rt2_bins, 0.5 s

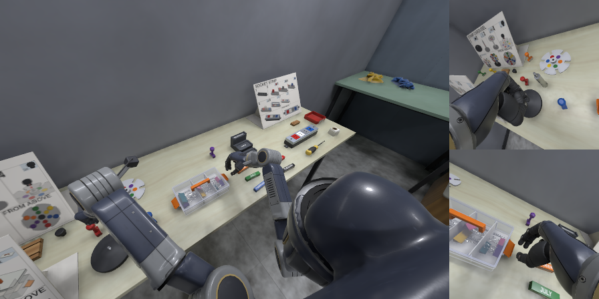R 494 -356 73, 18 23 -96, 98 -5 17, 15, tips 15 31 125, 24 61 126, 6 62 126, -10 41 65, -21 39 59. L 479 92 188, -2 -7 -100, -79 -61 6, 0, tips 21 -44 80, 17 -47 124, 6 -44 74, -10 -40 66, -22 -39 60. Base. Camera 101 -49 667, 60 -42 -68, -57 -82 0

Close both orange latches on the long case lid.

0 127 122 121 131 127 128 215 128 128 128 128 128 128 128 128 128 128 127 128 128 128 128 142 57 70 122 129 154 254 128 128 128 128 128 128 128 128 128 128 128 128 128 128 128 128 128 128
